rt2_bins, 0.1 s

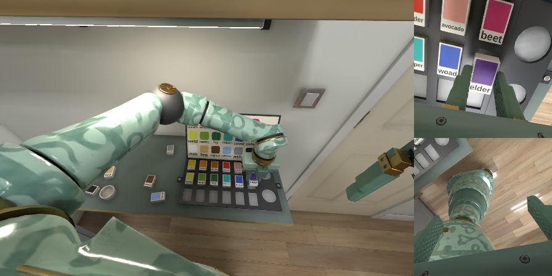R 294 -187 346, 0 0 -100, 0 -100 0, 110. L 450 -5 50, -1 0 -100, 35 -94 0, 29. Base. Head 24 46. Camera 112 32 566, 63 28 -72, 41 -91 0

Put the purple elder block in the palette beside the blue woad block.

0 128 128 128 128 128 128 0 128 128 125 128 128 128 253 128 128 128 128 128
